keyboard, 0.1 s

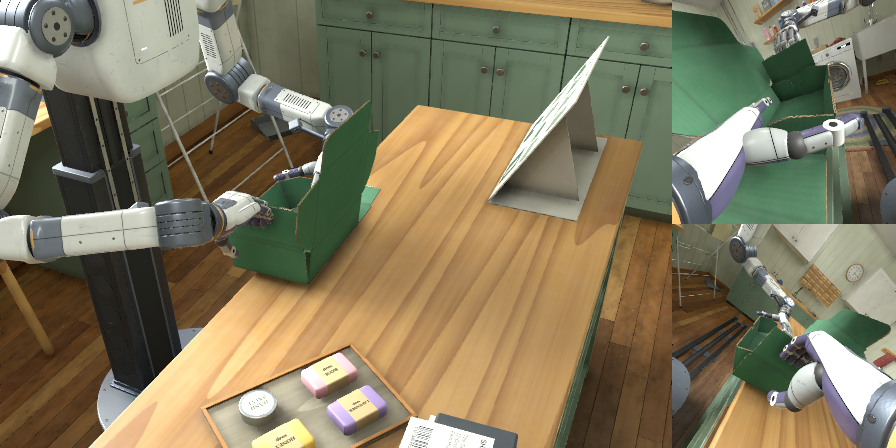R -192 697 1035, 17 91 37, 37 -41 84, 54, tips 15 12 124, 21 81 125, 4 81 125, -12 82 121, -28 84 109. L -74 808 1292, -27 85 -45, -4 46 89, 96, tips 111 -13 73, 27 -143 97, 4 -153 102, -18 -145 97, -32 -124 84. Base. Camera 1624, -2 55 84, 100 3 0

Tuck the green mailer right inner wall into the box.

L> little -2 1 1
